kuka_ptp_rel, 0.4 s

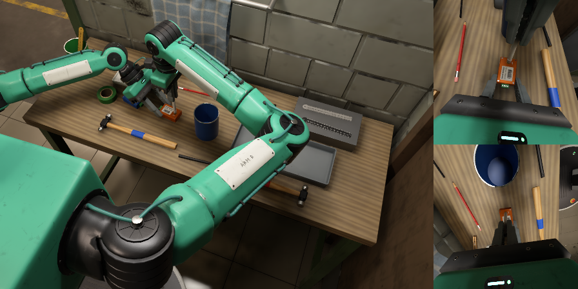R joints 71 27 -73 100 75 -101 168, 567 -81 103, -1 0 -100, -99 15 1, 7. L joints 52 24 -64 89 87 -67 -50, 575 -35 18, -12 -66 -74, -98 18 0, 39. Torso joints 604. Base. Camera -38 -409 911, 51 16 -85, 31 -95 1

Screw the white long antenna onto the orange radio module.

R: PTP_REL {A1 0.05, A2 -0.08, A3 -0.04, A4 -0.16, A5 -0.06, A6 0.01, A7 -0.21}
R: GRIP(18.4)
L: GRIP(28.9)
